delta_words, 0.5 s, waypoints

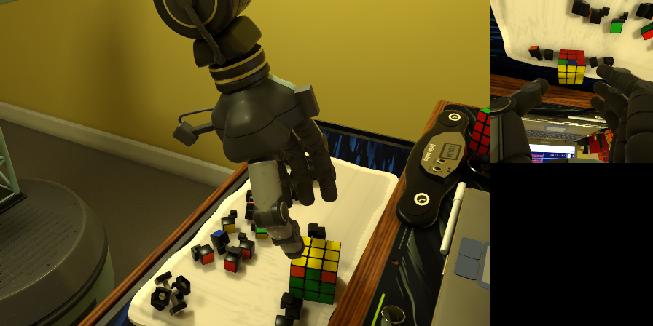R 62 364 465, 36 93 -9, 25 -1 97, 72, tips 0 -49 176, 30 47 178, 0 47 178, -30 47 178. Camera 487, 0 53 85, 100 0 0

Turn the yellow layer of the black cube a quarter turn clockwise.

R right 24 down 36 near 8 tipaway 4 tipleft 13 open 1t500500501i500500500m500500500r500500500
